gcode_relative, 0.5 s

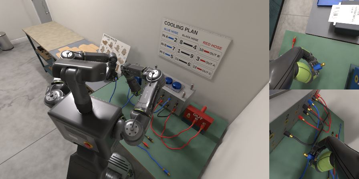R 470 -46 128, 8 10 -99, -39 -91 -13, 9, tips 14 34 124, 25 58 125, 5 58 125, -10 43 56, -22 41 51. L 542 167 136, 28 -43 -86, 43 -74 51, 9, tips 15 -34 123, 24 -59 125, 7 -58 125, -10 -43 56, -22 -41 51. Base. Camera -246 -342 922, 66 28 -70, 41 -91 2

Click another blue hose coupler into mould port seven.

T1 G91 G1 X7.3 Y4.9 Z-26.8 A0.2 B-0.3 C2.6 S0.2
T2 G91 G1 X0.2 Y-8.1 Z-24.2 A-1.1 B-0.4 C-1.3 S0.0
